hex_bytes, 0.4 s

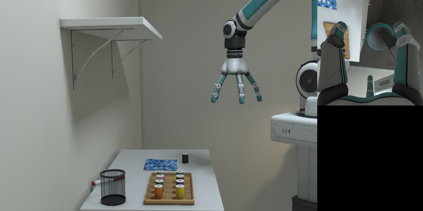R 282 148 1434, 0 100 0, 66 0 -75, 158, tips 0 -90 147, 85 -28 147, 53 73 147, -53 73 147, -85 -28 147. Camera 1410, 0 12 99, 100 2 0

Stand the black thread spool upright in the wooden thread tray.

8087FE9CF800800800000800800800800800800800800800800800800800800800
